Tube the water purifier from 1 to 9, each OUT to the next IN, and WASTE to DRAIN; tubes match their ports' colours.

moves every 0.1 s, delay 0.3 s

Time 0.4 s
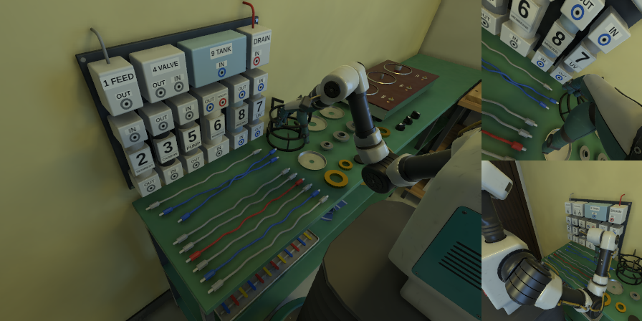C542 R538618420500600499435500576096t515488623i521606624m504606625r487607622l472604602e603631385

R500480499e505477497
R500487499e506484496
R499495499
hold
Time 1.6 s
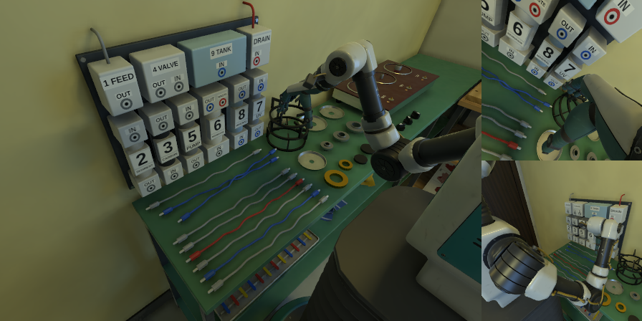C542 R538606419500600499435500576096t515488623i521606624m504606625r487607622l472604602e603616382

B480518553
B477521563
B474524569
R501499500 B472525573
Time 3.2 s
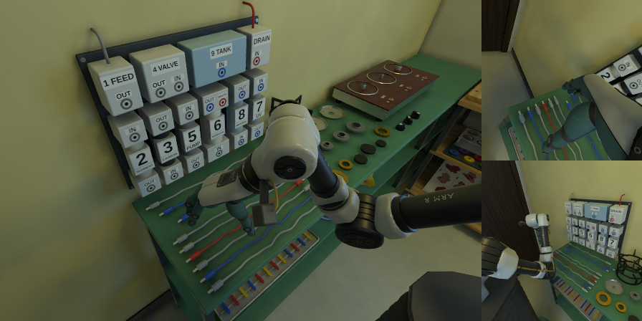C542 R488605320500600499402500521096t515488623i521606624m504606625r487607622l472604602e562616331

hold
hold
hold
Rm500497500
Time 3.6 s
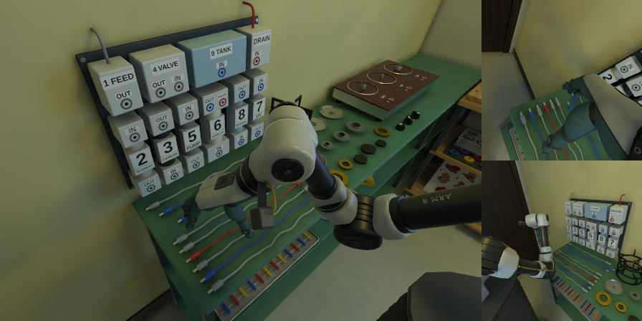C542 R487606321500600499402500521096t515488623i521606624m504606625r487607622l472604602e562616331

Ri498500500m500480498r500487501l500497502
Ri496500500m500453483r500460494l502476507
Ri495500500m502445459r502439468l506444494
R501499499m503461454r503450451l507440465
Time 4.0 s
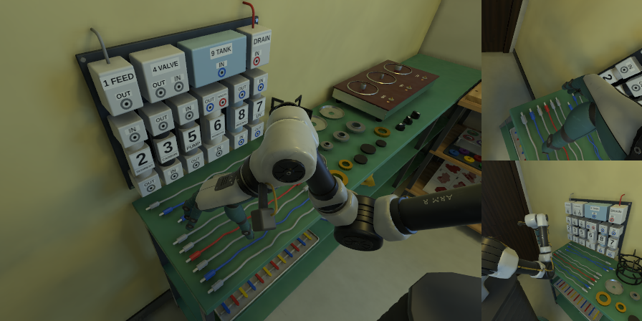C542 R487606320500600499402500521096t515488623i521606624m504604625r487606622l472604602e561616331

Ri498500500m502485468r502476457l504463454
Rr501495479l501492467
Rm500500496l500501486
Rt500502501i500498501r500501494l501501494
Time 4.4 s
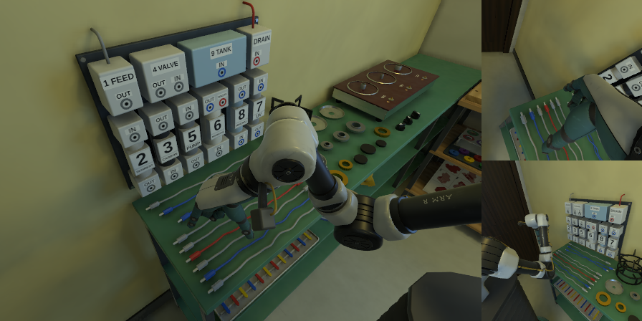C542 R487606320500600499402500521072t515488623i516604624m506545582r490541583l478540584e561616331

R500499498t500512501i500489501r500501495
R499499497499499500500i500489501
R499499496t500513501i500487501
Ri500487500
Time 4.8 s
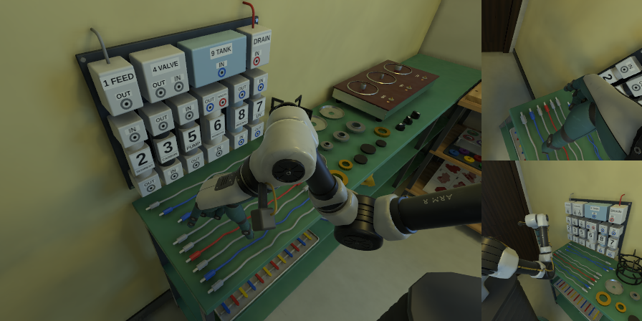C542 R487606320500600499402500521070t515489623i515604624m506544574r490540568l479539560e562616331

Rt500506499i500488500
Rt500509499i500489499
R501499499t500510500i500488500
Rt500510500i500488500
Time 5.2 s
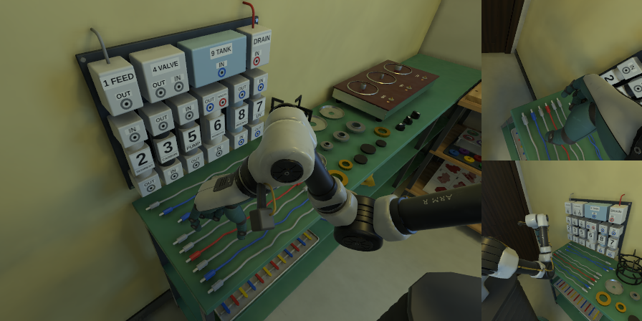C542 R487606320500600498402501520045t515504625i516583625m506544574r490540566l479539559e561616330

Rt500510500i500489500
Rt500509500i500495500
R499499497499500501500t500510500i500496500
R498500494497501503500t500502499i500496499
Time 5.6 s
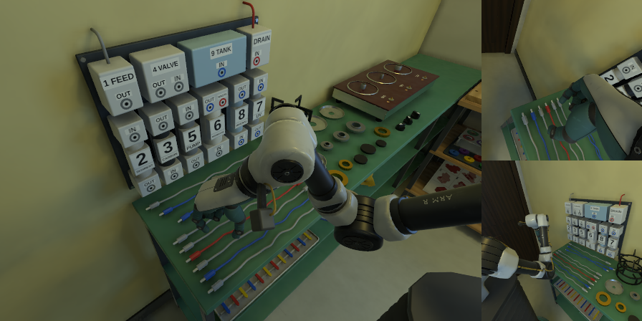C542 R487606320500600498402500520028t515515625i516571625m506544574r490540566l479539559e561616331

R497502492494501504500t502520495i503477493m500500498r500500498l500500499
R496503490492502505500t500504499i500497499m500499500r500500499l500500501
R494504489490502506500t501521494i502484494m500500498r500500498l500500499
R493504486487503507500t499495502i498512503m500500501r500500501l500500501
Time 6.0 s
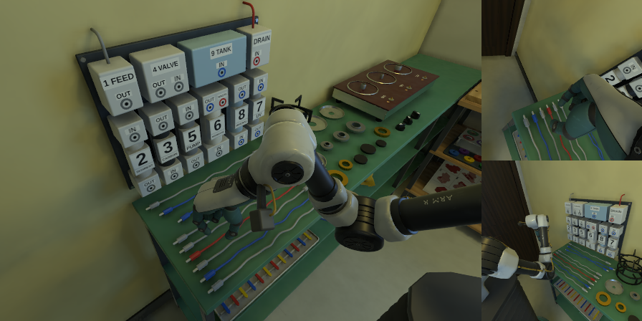C542 R486607318498600495402499521015t515524624i516564625m506544574r490540566l479539559e562617330

R493504483484503507500i498511503
R493502481481504508500i498513504
R494501480478505508500
R495499480474506508500
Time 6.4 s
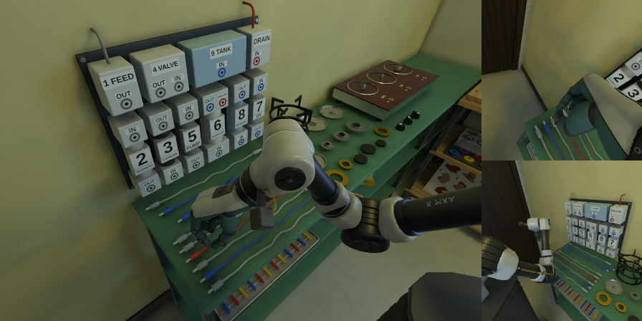C542 R482609312488597477403494525005t515533623i516561624m506544574r490540566l479539559e567619331

R495497480471507508500
R496495481467508507500
R498492484464509506500
R499489489461511505500
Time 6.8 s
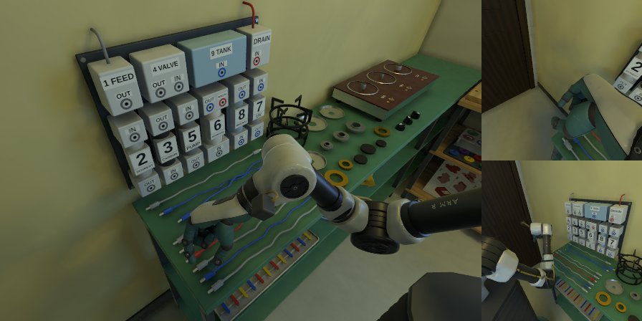C542 R480609303476581446406495535011t515529624i515565625m506544574r490540566l479539560e574622332

R500486496458512504500
R501484503455513503500
R502484511454514502500
R503486520452515500500
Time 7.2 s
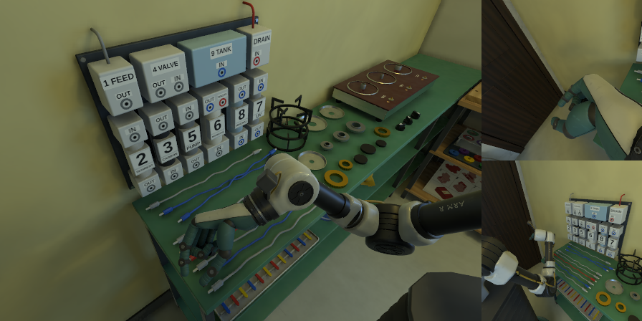C542 R478603298462541417413513547011t515528624i515565625m506544574r490540566l479539560e585625332

R503489530450516499500
R504492539449517499500
R506498548449518499500
R509505554450519499500
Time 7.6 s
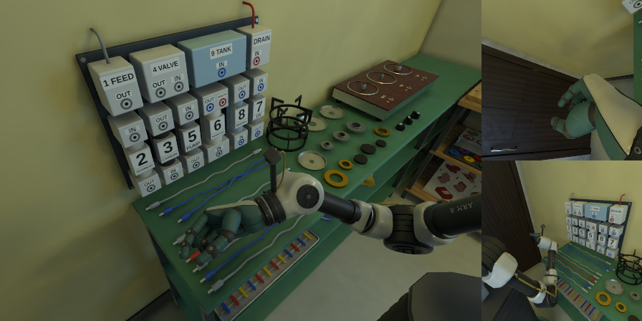C542 R478596306444484419423545544011t515528624i515565625m506544574r490540566l479539560e596626334

R513513560450521499500
R516520562452522499500
R520527563455522499500
R524532563457523500500
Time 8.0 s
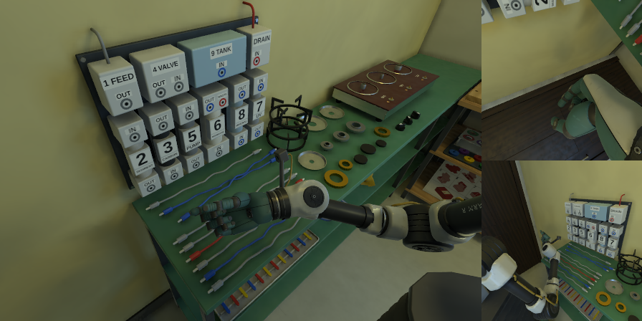C542 R481596330426443464434572520011t515528624i515565625m506544574r490540566l479539560e608626334

R528536560460523501500
R532539555463524501500
R535540550466523502500
R536540544470523502500
